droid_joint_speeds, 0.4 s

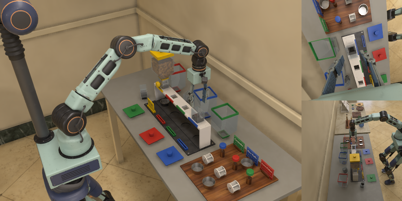R joints -15 49 -24 64 20 71 81, 653 28 1008, -1 1 -100, -100 -1 1, 60. Torso joints 391. Base. Camera -78 -1103 1945, 32 76 -57, 90 -44 -8

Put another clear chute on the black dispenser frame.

[0.01, 0.02, 0.00, -0.03, 0.00, 0.02, 0.00, 0.57, 0.000, 0.023, -0.003, 0.000]
